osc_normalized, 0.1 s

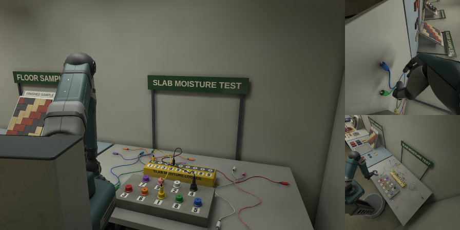R 464 81 48, 58 -39 -72, 54 84 -2, 19, tips 17 23 106, 17 71 108, 6 44 74. Base. Camera -420 -315 597, 96 9 -25, 9 -100 0

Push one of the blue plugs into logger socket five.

[-0.030, 0.013, -0.017, 0.002, -0.005, 0.013, 0.60, 0.000, 0.000, 0.000, 0.000, 0.000, 0.000, 0.000, 0.000, 0.000, 0.000, 0.000, 0.000]
